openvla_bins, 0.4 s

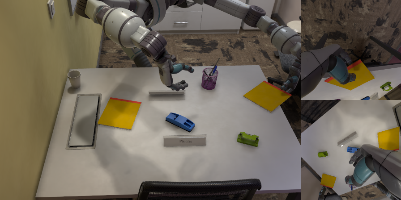R 159 -99 1370, 82 3 58, -36 81 46, 49, tips 21 24 153, 30 93 154, 6 93 154. L 753 -52 1792, -75 50 -44, -6 -71 -70, 30, tips 22 -33 153, 30 -83 154, 6 -84 154. Camera 1148, 0 -75 -66

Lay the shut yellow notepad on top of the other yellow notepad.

128 128 128 128 128 128 106 128 128 128 128 128 128 128 128 128 124 130 125 128 128 128 44 128 126 128 128 130 128 128 131 128
